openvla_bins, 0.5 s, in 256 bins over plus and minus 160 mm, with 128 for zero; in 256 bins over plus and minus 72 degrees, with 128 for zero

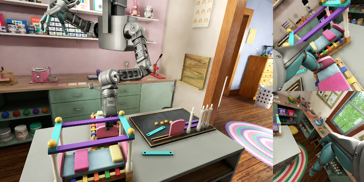R -447 -329 803, -6 94 34, -56 24 -79, 96, tips 15 -12 123, 21 106 124, 4 106 125, -13 107 122. L -130 161 651, -10 90 43, -27 -44 86, 0, tips 16 -36 124, 16 -57 125, 6 -44 65, -10 -42 57. Base. Camera 507, 6 -94 -34

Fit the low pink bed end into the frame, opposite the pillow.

128 128 128 128 128 128 255 128 128 128 128 128 128 128 128 128 128 128 128 126 131 133 124 126 124 0 128 128 128 128 128 128 128 128 128 128 128 128 128 128 128
